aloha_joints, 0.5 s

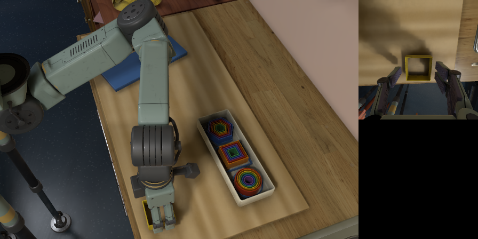R joints -7 111 76 112 65 95 -105, 477 -339 960, 0 0 -100, -6 -100 0, 78. Torso joints 606. Base. Camera 402 -672 1727, 21 56 -80, 94 -34 1
[-0.130, 1.944, 1.321, 1.954, 1.127, 1.652, -1.831, 0.65, 0.606, 0.000, 0.000, 0.000]

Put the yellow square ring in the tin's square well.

[-0.130, 1.936, 1.332, 1.965, 1.139, 1.641, -1.834, 0.60, 0.606, 0.000, 0.000, 0.000]
